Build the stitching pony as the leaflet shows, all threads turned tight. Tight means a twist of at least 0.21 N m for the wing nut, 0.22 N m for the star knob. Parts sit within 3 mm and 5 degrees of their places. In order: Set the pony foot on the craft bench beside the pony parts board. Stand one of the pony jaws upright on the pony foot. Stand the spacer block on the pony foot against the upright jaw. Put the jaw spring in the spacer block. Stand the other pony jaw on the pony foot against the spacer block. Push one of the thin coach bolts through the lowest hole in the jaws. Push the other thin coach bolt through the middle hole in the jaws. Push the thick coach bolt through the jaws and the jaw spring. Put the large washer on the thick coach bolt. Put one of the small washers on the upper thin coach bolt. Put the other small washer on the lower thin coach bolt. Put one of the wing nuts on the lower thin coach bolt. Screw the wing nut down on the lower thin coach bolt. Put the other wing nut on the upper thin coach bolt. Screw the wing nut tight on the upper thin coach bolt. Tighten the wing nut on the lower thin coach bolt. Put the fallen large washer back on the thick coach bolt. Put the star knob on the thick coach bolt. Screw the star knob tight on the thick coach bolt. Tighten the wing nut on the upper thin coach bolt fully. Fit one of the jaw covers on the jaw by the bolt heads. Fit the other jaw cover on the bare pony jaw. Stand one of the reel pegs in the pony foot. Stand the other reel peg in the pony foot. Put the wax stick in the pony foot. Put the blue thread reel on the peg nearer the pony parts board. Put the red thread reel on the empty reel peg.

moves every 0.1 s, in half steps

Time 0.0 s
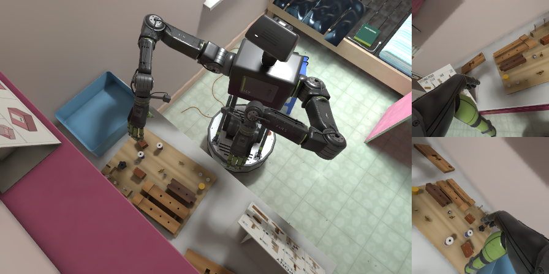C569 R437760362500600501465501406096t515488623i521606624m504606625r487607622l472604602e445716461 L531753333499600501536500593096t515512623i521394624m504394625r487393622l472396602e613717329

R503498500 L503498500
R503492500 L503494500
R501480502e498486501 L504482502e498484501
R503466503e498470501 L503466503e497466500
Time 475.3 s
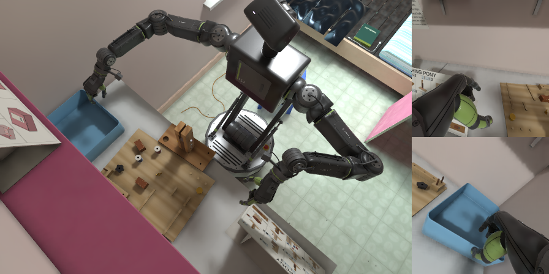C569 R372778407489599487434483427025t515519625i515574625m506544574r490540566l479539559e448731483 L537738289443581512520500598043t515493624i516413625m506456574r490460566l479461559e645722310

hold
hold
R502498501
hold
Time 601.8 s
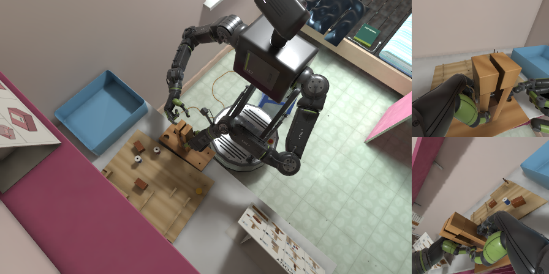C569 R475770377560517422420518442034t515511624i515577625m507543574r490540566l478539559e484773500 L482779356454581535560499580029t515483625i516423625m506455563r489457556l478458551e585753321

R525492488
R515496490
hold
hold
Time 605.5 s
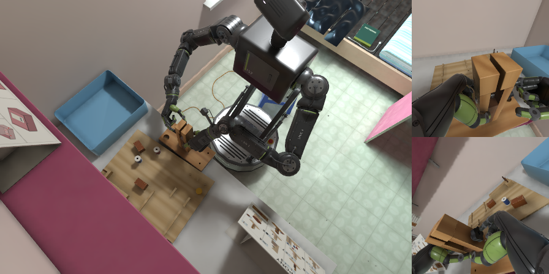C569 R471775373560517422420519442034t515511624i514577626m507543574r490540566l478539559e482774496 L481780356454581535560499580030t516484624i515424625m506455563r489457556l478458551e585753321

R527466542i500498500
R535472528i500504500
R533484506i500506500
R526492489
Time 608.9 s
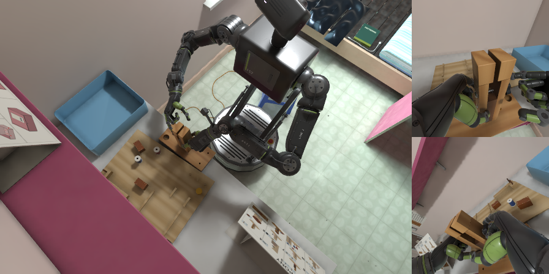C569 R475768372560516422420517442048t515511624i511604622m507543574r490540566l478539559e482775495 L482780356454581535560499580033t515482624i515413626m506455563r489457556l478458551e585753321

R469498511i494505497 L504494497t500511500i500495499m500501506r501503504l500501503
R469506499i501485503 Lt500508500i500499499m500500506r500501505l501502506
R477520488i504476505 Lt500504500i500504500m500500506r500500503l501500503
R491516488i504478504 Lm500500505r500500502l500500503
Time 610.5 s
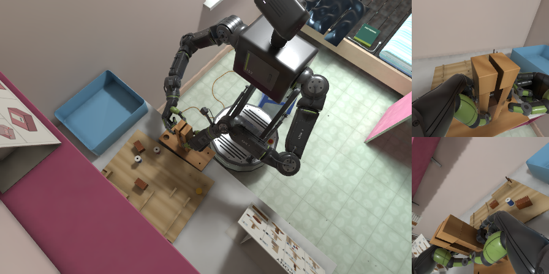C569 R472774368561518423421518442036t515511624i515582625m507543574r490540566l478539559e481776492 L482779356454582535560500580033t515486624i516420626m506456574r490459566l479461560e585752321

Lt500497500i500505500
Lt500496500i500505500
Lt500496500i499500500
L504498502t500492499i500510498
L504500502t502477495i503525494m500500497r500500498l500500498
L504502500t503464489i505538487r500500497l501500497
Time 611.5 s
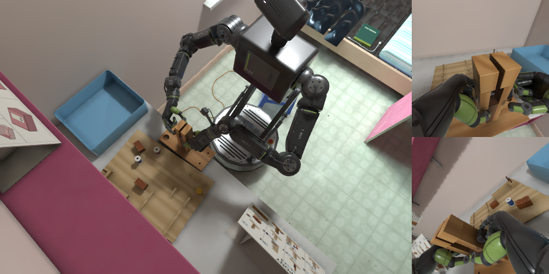C569 R472773368561518423421518442036t515511624i515582625m507543574r490540566l478539559e481776492 L482779356454582535560500580027t516481624i517423625m507456569r490459561l479460555e585753321

Lm500500497r500500497l500500498
hold
Lm500500497r500499497l500499498
hold
hold
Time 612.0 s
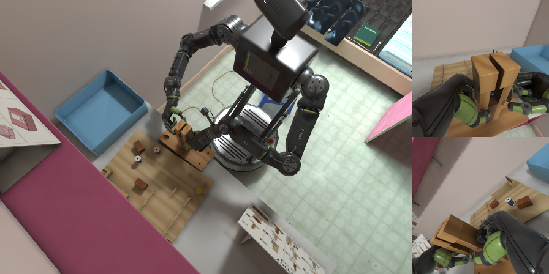C569 R472774368561518423421518442036t515511624i515582625m507543574r490540566l478539559e481776492 L482779356454581535560500580027t516481624i516423625m507456565r490459557l479460552e586753321

R504502502 L501510498m500499498r500499499l500499499
R506506506 L500512496
R506508506 L500514496e500498500
R504510505 Li505540485r499499499l500499499
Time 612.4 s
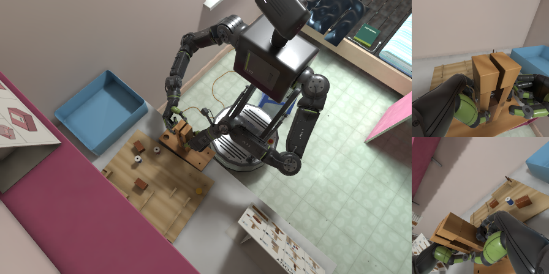C569 R473775369561517422421517442038t515511624i516584625m507543574r490540566l478539559e482776492 L481779356453581535561500579027t516482624i516424625m507455563r490458557l478459552e586753321

R504514505
R504516505i498497500
R504514502i497495500
Ri497494500
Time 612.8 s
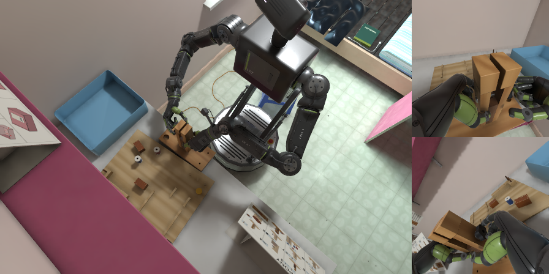C569 R473776369561517422420516442039t515511624i517586626m507543574r490540566l478539559e482776493 L481779356454581535561500579028t516482624i516425625m507455563r490457556l478458551e586752320

Ri497492499
hold
Ri497491499
R504512505i496490499
R505516507 L498512495
R507520508i497489499
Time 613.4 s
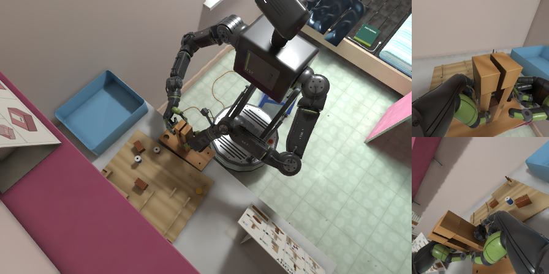C569 R473776369561517422420516442038t515511624i516586625m507543574r490540566l478539559e483776493 L481779356454581536561500579028t516484624i516426625m507455563r490457556l478458551e586752320

R507522508505500498500 Lt501460486i504537486
R507520508i497487499
Ri497485499
hold
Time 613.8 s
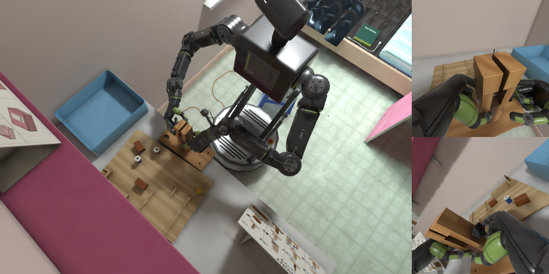C569 R474778370560517422420516442039t515511624i515586625m507543574r490540566l478539559e483776494 L482780355454581536560499580029t518485624i521427625m507455563r490457556l478458551e586752320

Ri498484499 Li499534487
Ri499483499
R501498503i501483500 L501506503
R497486496i501486499 L506506506
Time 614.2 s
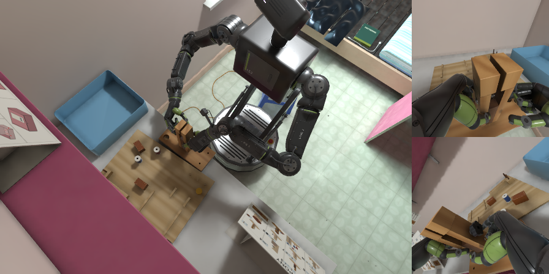C569 R474780370561518423421518442036t515511624i513581625m507543574r490540566l478539559e483776494 L481779356454581536561500580029t515485624i515427625m507455563r490457556l478458551e585752320

R493480492
R490474490i501490499 L505508503
R483464498i501493499
R480456512i501494500 Lt504458487i505535487
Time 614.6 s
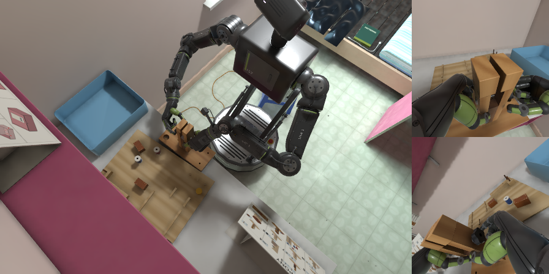C569 R471776368561518423421518442033t515511624i514574625m507543574r490540566l478539559e481776492 L482779356453581535560500580029t514484624i515427625m507455563r490457556l478458551e586752320

R496466520i501498500
R516468520i501499500
R527480510i501501500
R528492495i501502500
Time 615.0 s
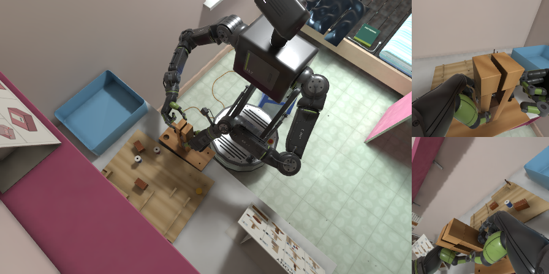C569 R472769372561518423420518442032t515511624i515574625m507543574r490540566l478539559e480773496 L482780356454581535560500580028t516484624i518426625m507455563r490457556l478458551e586752321

R517500489i500506500
Ri500507500
hold
hold
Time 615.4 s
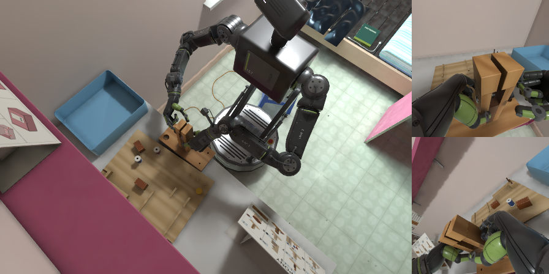C569 R474770370561518423421518442036t515511624i515581625m507543574r490540566l478539559e481775494 L482780356454581535560500580028t517484624i518426625m507455563r490457556l478458551e586752321

R502502501 L504508505
R501508498 L504510505
R500510496 L504512505
R498510495
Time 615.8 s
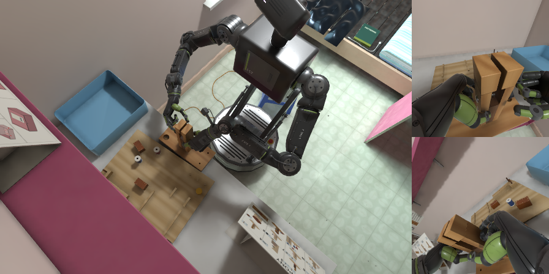C569 R474771370561518422421517442036t515511624i516581625m507543574r490540566l478539559e482775494 L482780356453581535560500580028t517483624i519425625m507455563r490457556l478458551e586753321

R499514497 Li502538486
R499516497i498502500
R500518496i497503500
R500520496i497504500
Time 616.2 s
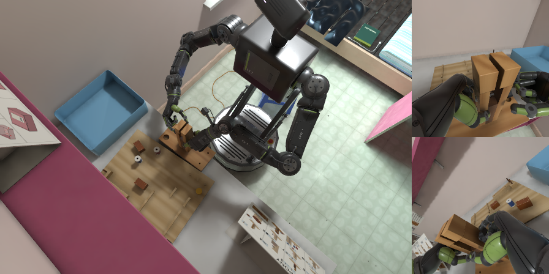C569 R473772369560517422420516442035t515511624i518578625m507543574r490540566l478539559e482776493 L481779356453581535560501580027t515481624i514424625m507455563r490457556l478458551e586753321

Ri496506500
Ri496507500
Ri496508500
Ri495509500
hold
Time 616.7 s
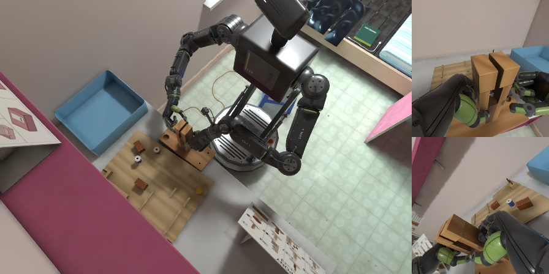C569 R473772369560517422420515442035t515511624i518579625m507543574r490540566l478539559e482776493 L482779356453581535561501579027t515481624i514423625m507455563r490457556l478458551e586753321

R503520499i494510500
R501522498 L504514500
R501524498i493509499
R503526499i493509499
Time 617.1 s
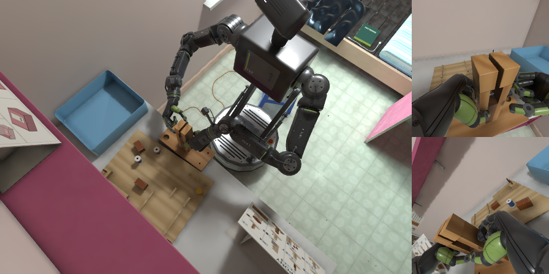C569 R473773369560517422420515442036t515511624i517581626m507543574r490540566l478539559e482776493 L482779356453581535561501579027t515481624i514423625m507455563r490457556l478458551e586753321

hold
Ri492508499
R503518499i492503498
Ri500496500 L504512500
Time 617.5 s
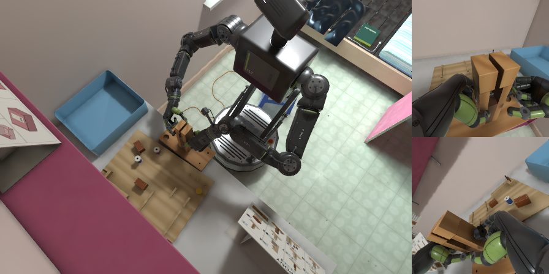C569 R473776369561518423421517442040t515511624i512589625m507543574r490540566l478539559e482776493 L482779356453581535561501579027t515481624i514423625m507455563r490457556l478458551e586753321

Ri502493500
Ri503493500
hold
R501496498i502496500
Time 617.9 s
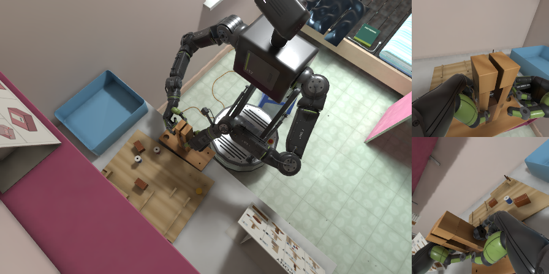C569 R473777369561518423421518442038t515511624i514584625m507543574r490540566l478539559e482776493 L482779356453581535561501579027t515481624i514423625m507455563r490457556l478458551e586752321

Lt502462487i506540486
Ri502496501
R502496501i502495501
hold
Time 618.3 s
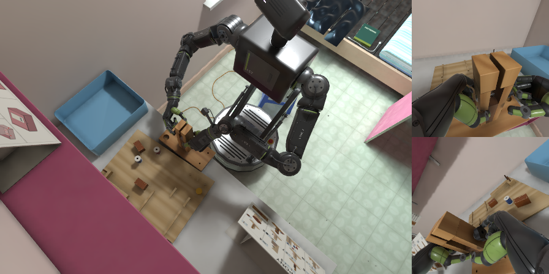C569 R473776369561518423421518442037t515511624i515584626m507543574r490540566l478539559e482776493 L482780356453581535560500580027t516481624i517423625m507455563r490457556l478458551e586753321

R494498503 L502510501
R483502507i501495500 L502506501
R481518510504502500500i501495500 L502504501
R491542513512504499500
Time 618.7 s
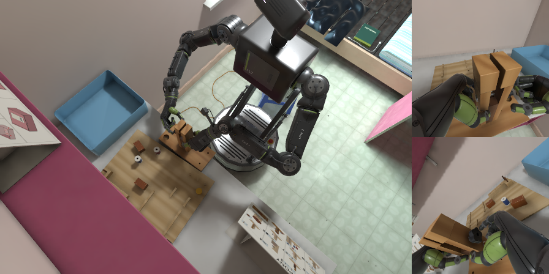C569 R469779370560520423420520443035t515511624i516579626m507543574r490540566l478539559e481774494 L482780356454581535560500580027t516481624i517423625m507455563r490457556l478458551e586752321

R506556510516504500500i499501499
R517550502514502499500i499503499
R523536494510502498500
R525516488
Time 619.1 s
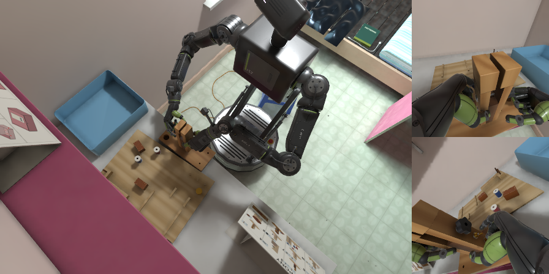C569 R473789370559526423419525446036t515511624i515581625m507543574r490540566l478539559e484777494 L482780356454581535560500580027t516481624i517423625m507455563r490457556l478458551e586752321

R520502488502500501500
R511498492
hold
R502498501
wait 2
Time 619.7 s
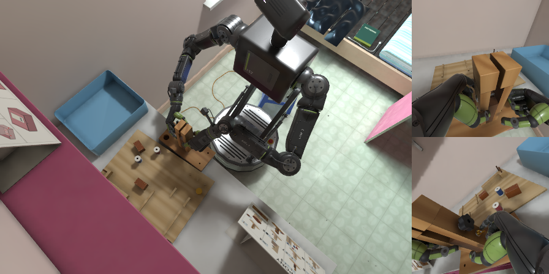C569 R474790369559527424419525446036t515511624i515581625m507543574r490540566l478539559e485779492 L482780356454581535560500580027t516481624i517423625m507455563r490457556l478458551e585752321

R504500505 L497510496
R506502506 L495514493
R507504508 L498514492
R505506507
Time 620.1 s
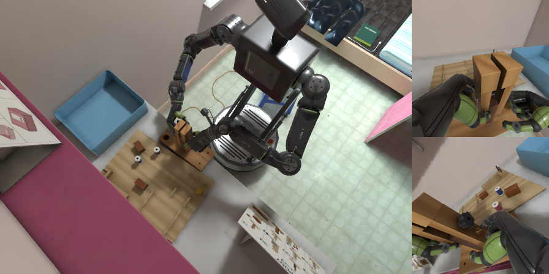C569 R475790370559526424419525446037t515511624i515583625m507543574r490540566l478539559e486779493 L481780356454581535560500580028t517483624i518425625m507455563r490457556l478458551e586753321

R506508506i500499501
R508508506i499497501
R507510508
R507512508i498493500
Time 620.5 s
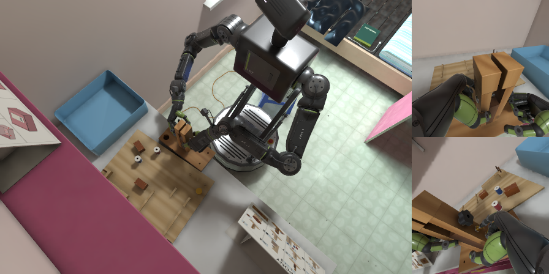C569 R476790371559526423419524446039t515511624i517588626m507543574r490540566l478539559e487779495 L481780356454581536560500580028t517484624i518426625m507455563r490457556l478458551e586753321

Ri497491499
R506510506i497490499
Ri497488499
Ri497487499
Ri497485499 Li503536486
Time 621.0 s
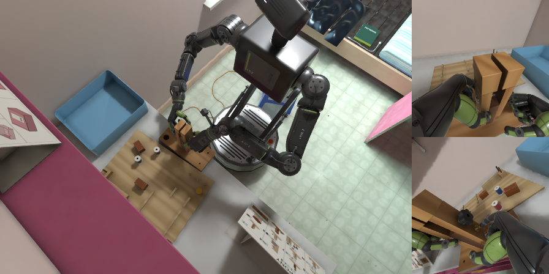C569 R476791372559526423419523446040t515511624i517588625m507543574r490540566l478539559e487779495 L481780356454581536561500580029t517484624i518426625m507455563r490457556l478458551e586753321

Ri496484499
Ri496484499
Ri496483499
Ri497482499
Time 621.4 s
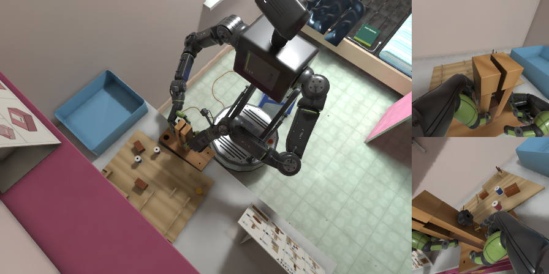C569 R476791371559526423419523446039t515511624i515586625m507543574r490540566l478539559e487779495 L481780356454581536561500579029t516485624i514427625m507455563r490457556l478458551e586752321

Ri497481498
Ri498481498
Ri498480498
Ri499480498
R509512509i499479498
R511514513 L499514493
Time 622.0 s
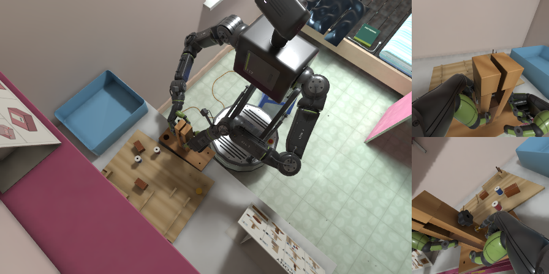C569 R476791371559526423419523446038t515511624i515585625m507543574r490540566l478539559e487779495 L481780356454581536561500579029t516485624i514427625m507455563r490457556l478458551e586752321

R512514516i499478497
R514514517
Ri499476497 Lt501457487i506534488
Ri499475497
Ri500474496
